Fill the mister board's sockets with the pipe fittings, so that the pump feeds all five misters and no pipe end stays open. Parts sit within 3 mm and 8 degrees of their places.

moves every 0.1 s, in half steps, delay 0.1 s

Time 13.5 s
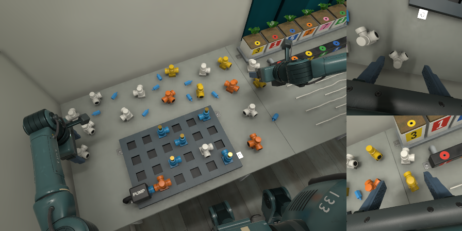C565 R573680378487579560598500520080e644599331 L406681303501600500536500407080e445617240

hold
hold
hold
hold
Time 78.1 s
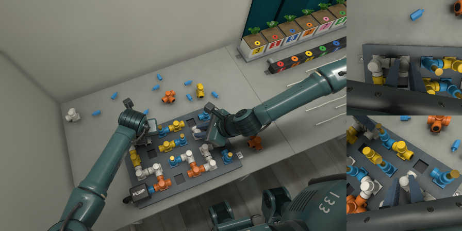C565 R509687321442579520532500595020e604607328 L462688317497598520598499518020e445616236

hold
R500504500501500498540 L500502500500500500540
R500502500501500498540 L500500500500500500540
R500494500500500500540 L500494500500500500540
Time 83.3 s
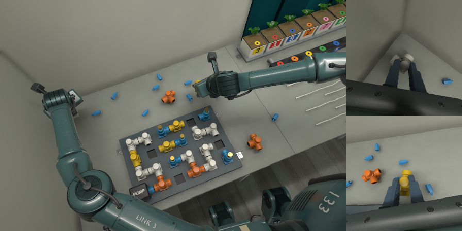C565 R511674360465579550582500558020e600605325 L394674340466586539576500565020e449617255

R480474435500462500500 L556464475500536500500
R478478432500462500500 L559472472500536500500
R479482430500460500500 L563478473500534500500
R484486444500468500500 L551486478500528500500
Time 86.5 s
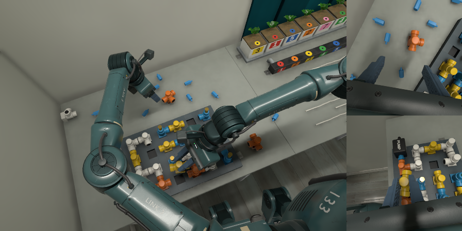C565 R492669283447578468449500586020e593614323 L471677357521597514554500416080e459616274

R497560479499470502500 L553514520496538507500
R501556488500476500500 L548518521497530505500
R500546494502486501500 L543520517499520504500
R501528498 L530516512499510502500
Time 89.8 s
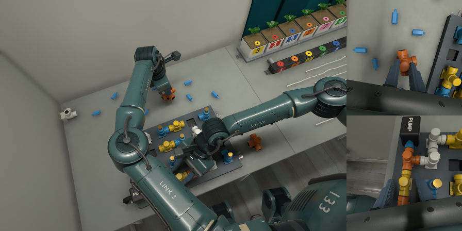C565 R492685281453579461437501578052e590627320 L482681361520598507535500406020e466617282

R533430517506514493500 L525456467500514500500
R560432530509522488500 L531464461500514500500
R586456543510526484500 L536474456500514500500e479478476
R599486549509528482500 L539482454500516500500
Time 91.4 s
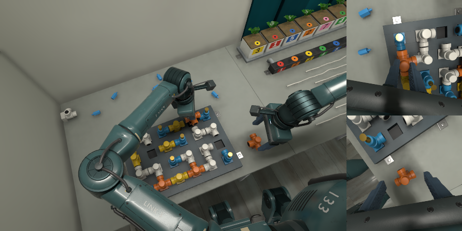C565 R560682314479598499497500600080e638597331 L505681333521598500501500400020e456615269

hold
hold
hold
R499520496500500500460 L496502501502500501500
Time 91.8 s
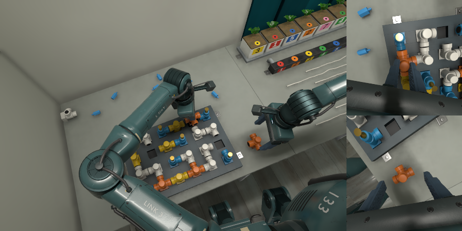C565 R561682314479598499497500600080e638597331 L504682333521598500501500400020e456615269

R500540492500500500460 L494508500
R500542494500500500460 L494514498
R501528498502500501460 L498516499
R500514500502500501460 L500516500
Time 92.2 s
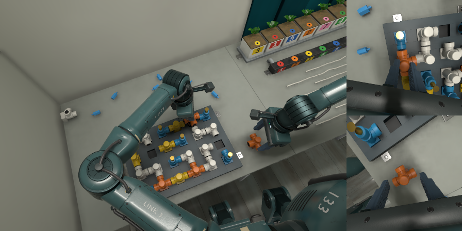C565 R561689313479598499497500600055e636601332 L504684333521598501501500400020e456616269

R500506500500500500467 L500518500
L500520500
R500500500 L500520500
L500512500
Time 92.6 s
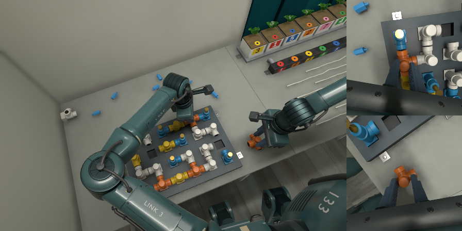C565 R561690313479598499497500600020e636601332 L504687333521598500501500400020e456618269

hold
L500504500
R500500500500500500497
R500496500 L500504500500500500540
R498476499 L500502500499500502540
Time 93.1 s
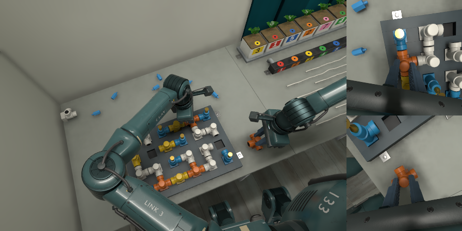C565 R561690313479598499497500600020e636601332 L504688333521598500501500400021e456618269

R494454500e502468492 L500498500500500500540
R475434500500498500500 L500490500500500500540
R453428498500496500500 L498482499500500500536
R430438498500496500500 L492462498
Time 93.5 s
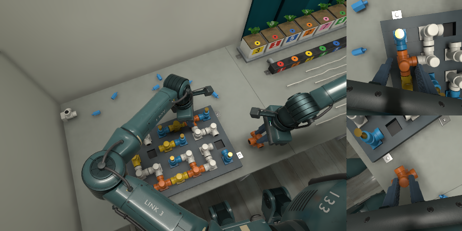C565 R557680313479598499496500600020e634594330 L504687333520598500501500400057e456617269

R418454499500496500500 L479446492501496504500
R407470498500496500500 L447440482499488512500
R405486498500494500500 L418446472499482518500
R418520497 L413452471498478522500
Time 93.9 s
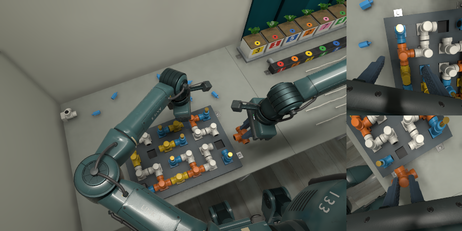C565 R540671313479598499493500600020e618594329 L496677330515599501506500400080e453612263

R438550498500496500500 L427454472496478524500
R467558502 L457450484495484517500e497472487
R487548503 L485450494497492510500e503470497
R500528500e494508500 L498466499499496504500e505484503
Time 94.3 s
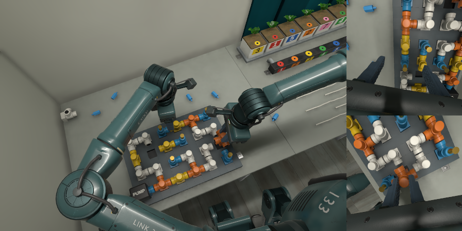C565 R529680313480598498491500600020e608601328 L483667326501600500519500402080e451607258

Le501496502
L500500500
hold
R500500500
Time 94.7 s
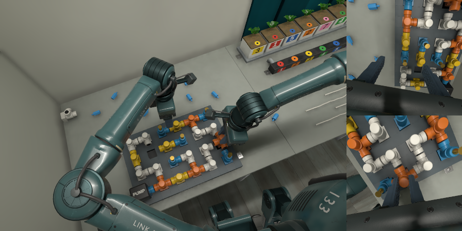C565 R529682312480598498491500600020e608601328 L483664326500600500520500402080e451606259

hold
R498502499
R499504498
R499508498
R499514498
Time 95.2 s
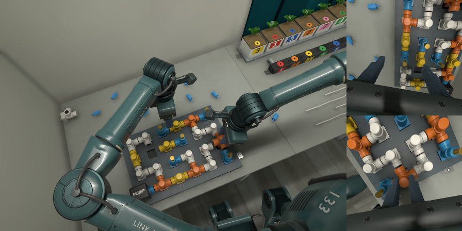C565 R529683312480598498491500600020e608601328 L483664326500600500520500402080e451606259

R500518500
R500518500
R500518500
R500520500
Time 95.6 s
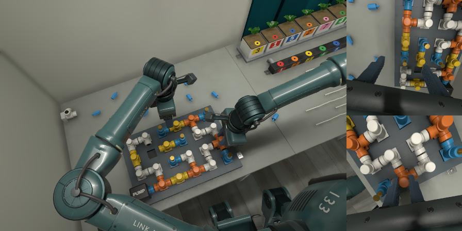C565 R529686312480598498491500600020e607603328 L484664326500600500520500402080e451606259

R500516500
R500508500
hold
hold
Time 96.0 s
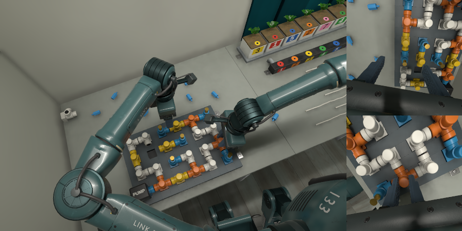C565 R529689312479598498491500600020e607604328 L484664326500600500520500402080e451606259

R500502500500500500540
R500498500500500500540
R500492500500500500540
R500482500500500500540
R502468501500498500540
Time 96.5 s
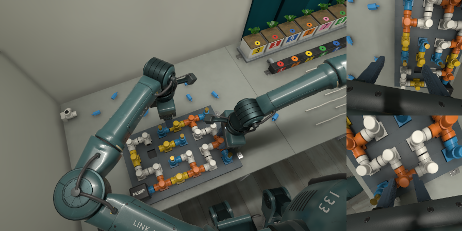C565 R529687312479598498491500600048e607604328 L484664326500600500520500402080e451606259

R507450498500496500500
R523436492500488500500
R542432482500478500500
R567454474500472500500
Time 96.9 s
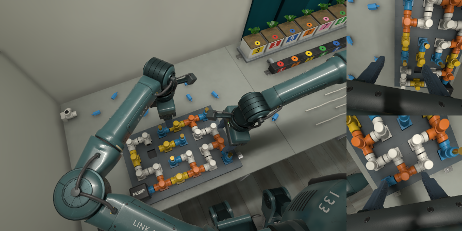C565 R532677311479598497485500599079e613597329 L483664326500600500520500402080e451606259

R585480467500468500500
R595502463501468498500
R590504464501468498500e571492504
R574486472498470499500e563486498
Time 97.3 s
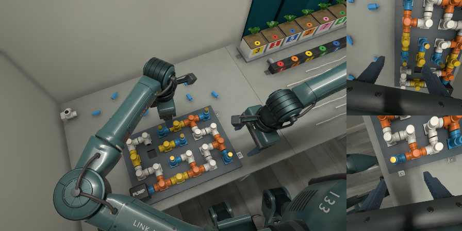C565 R551673303481598493461499592079e628595330 L484664326500600500520500402080e451606259

R553462479498472499500e553480493
R528452489500480500500e533482492
R510458494501490498500
R500472500
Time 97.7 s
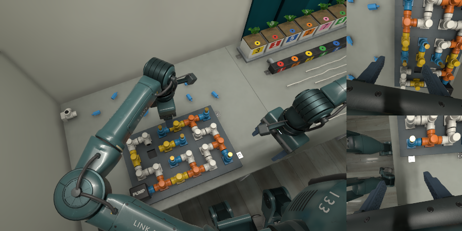C565 R558665300481598490448499585079e637591329 L484664326500600500520500402080e451607259

hold
hold
hold
hold
hold
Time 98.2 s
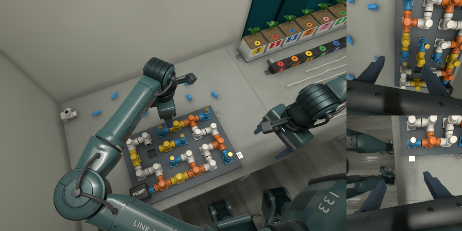C565 R558663300482598490448500585079e637590329 L483664326500600500520500402080e451607259

B499502497
B497507486
B494514471
B492521456
B489527445
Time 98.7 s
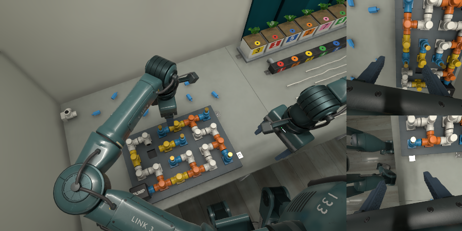C565 R559663299482598490453500588079e639590321 L486664329500600500515500401080e449607265

B488532436
B487535429
B487536427
B487535429
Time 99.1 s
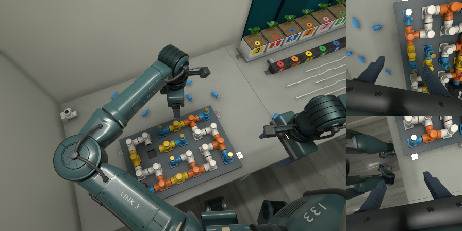C565 R560663294480598494470500595079e644590300 L494664337500600500496500400080e446607282

B488532435
B489528443
B491522455
B494515469
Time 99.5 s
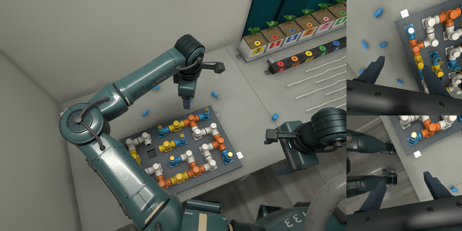C565 R560663289479598498489500599079e644590281 L504664344500600500476500403080e446607296

B497507484
hold
hold
hold
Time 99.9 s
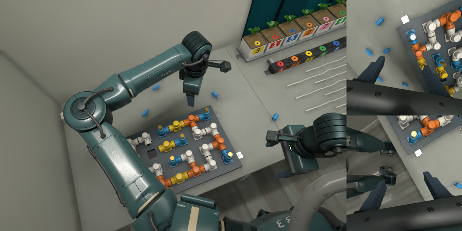C565 R561663288479598499492500600079e644590278 L506664345500600500474500404080e447607299

hold
L479492501499498502462
L454486500501496502500
L423494502502490507500
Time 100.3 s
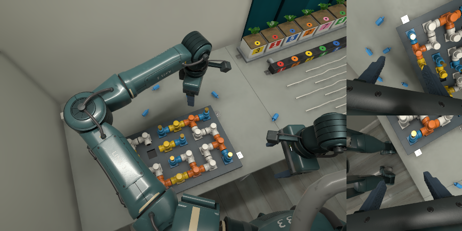C565 R561663288479598499492500600079e644590278 L501662345499600500475500403065e444607297

L398508502501484511500
L387518504501480513500
L385520503503480513500
L384522503503482513500
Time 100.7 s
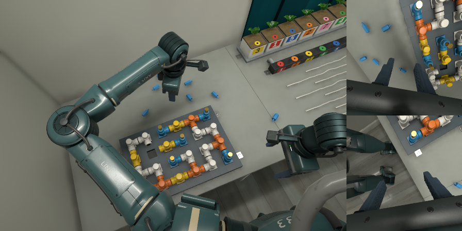C565 R561663288479598499492500600079e644590278 L482665345492600501486500401042e435610288

L384522503501482513500
L384522503500480515500e474510464
L386522501500480515500e479508470
L388522502500482515500e483504471
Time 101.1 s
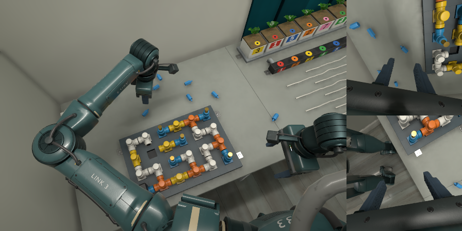C565 R561663288479598499492500600079e644590278 L458669346483599500499500400042e430612280

L386522501499482512500e487510480
L386520501499480512500e490508483
L388520500498480514500e491508485
L388522502498482514500e497508495
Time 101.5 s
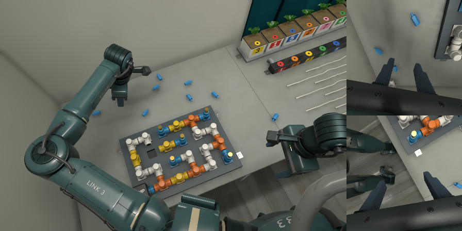C565 R561663288479598499492500600079e644590278 L435674346474597496513500401042e427614276

L388522502498482514500e500506500
L388522500498482514500
L390522500496482514500
L390524500497482512500
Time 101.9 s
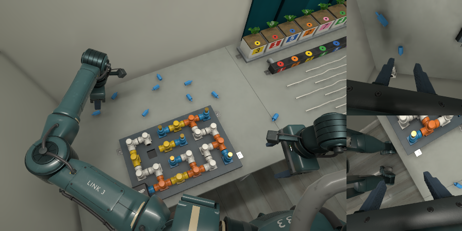C565 R561663288479598499492500600079e644590278 L411678346466594491526500403042e428615278

L396526502497482512500
L421528502497488510500
L452526502
L479516503501498502500
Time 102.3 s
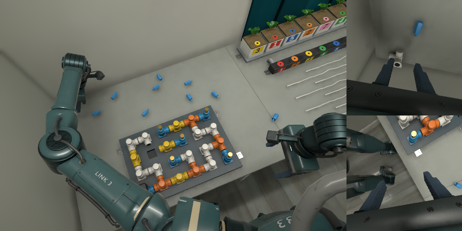C565 R561663288479598499492500600079e644590278 L392684346461591484536499407042e432618284

hold
hold
L502500501
L499504502
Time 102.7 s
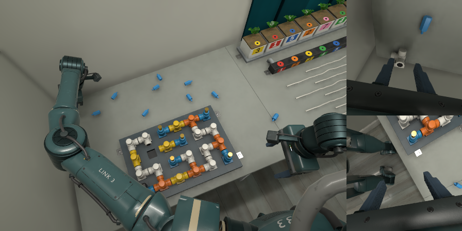C565 R561663288479598499492500600079e644590278 L390685346460591485537500407042e432618285

L495526505
L490548508
L484558504500498500500
L484552498
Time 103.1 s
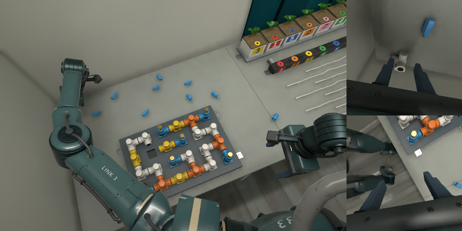C565 R561663288479598499492500600079e644590278 L388692347460591484537500407042e435622289

L487542495500500500500
L489532495
L494518498
hold
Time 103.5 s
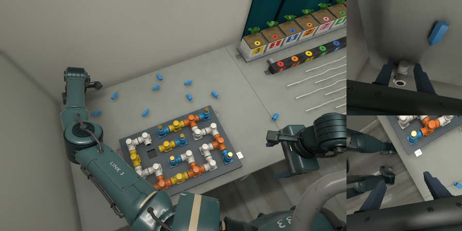C565 R561663288479598499492500600079e644590278 L386700346461591484538500407042e438626291

L500500500
hold
L500500500500500500475
hold
hold
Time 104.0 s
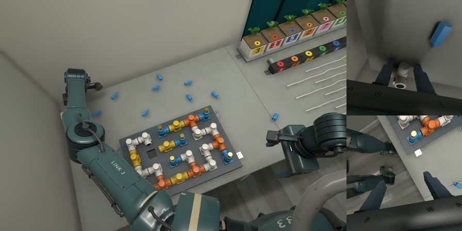C565 R561663288479598499492500600079e644590278 L386700346461591484538500407033e438626291

hold
hold
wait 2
L498500499500500500496
hold
